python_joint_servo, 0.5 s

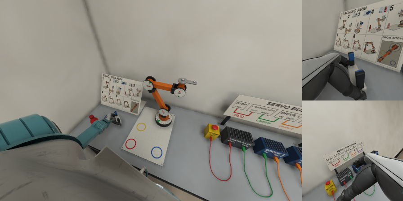R joints -41 15 34 141 53 -40 49, 323 -333 322, 61 62 -49, 73 -68 4, 96, tips 15 -12 123, 21 106 124, 4 106 125. L joints -19 28 14 80 11 -21 77, 353 527 45, 52 -23 -82, -41 -91 0, 84, tips 15 2 125, 21 -98 126, 4 -96 125. Torso joints 495. Base. Head 32 44. Camera 92 44 736, 61 38 -70, 53 -85 0
right.servo_j([-0.711, 0.258, 0.589, 2.462, 0.933, -0.690, 0.847])
right.gripper.move(0.096)
right.move_thumb(0.015, -0.012, 0.123)
right.move_index(0.021, 0.106, 0.124)
right.move_middle(0.004, 0.106, 0.125)
left.servo_j([-0.330, 0.493, 0.244, 1.402, 0.196, -0.374, 1.345])
left.gripper.move(0.084)
left.move_thumb(0.015, 0.002, 0.125)
left.move_index(0.021, -0.098, 0.126)
left.move_middle(0.004, -0.096, 0.125)
torso.move(0.495)
base.move(0.000, 0.000, 0.000)
head.move(0.556, 0.775)

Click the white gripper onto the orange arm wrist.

right.servo_j([-0.710, 0.259, 0.592, 2.465, 0.933, -0.693, 0.850])
left.servo_j([-0.515, 0.735, 0.260, 1.792, 0.386, -0.565, 1.371])
left.gripper.move(0.069)
left.move_thumb(0.017, -0.041, 0.121)
left.move_index(0.020, -0.078, 0.129)
left.move_middle(0.004, -0.080, 0.124)
torso.move(0.494)
